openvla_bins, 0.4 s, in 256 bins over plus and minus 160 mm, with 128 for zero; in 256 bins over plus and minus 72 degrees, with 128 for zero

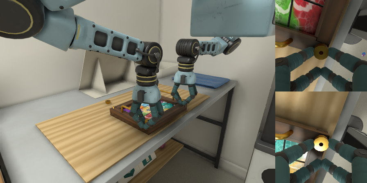R 193 41 691, 2 94 34, 90 14 -42, 18, tips 18 -17 130, 19 17 131, -19 6 127, -19 -6 127. L 28 102 528, 1 94 34, 90 14 -42, 18, tips 18 17 130, 19 -17 131, -19 -6 128, -19 6 128. Base. Camera 332, -1 -94 -34

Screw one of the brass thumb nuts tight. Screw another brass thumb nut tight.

123 126 135 129 189 150 6 128 124 130 128 135 131 128 130 129 128 126 129 122 126 135 129 189 150 7 128 132 129 128 122 131 128 125 129 128 130 129 128 128 128
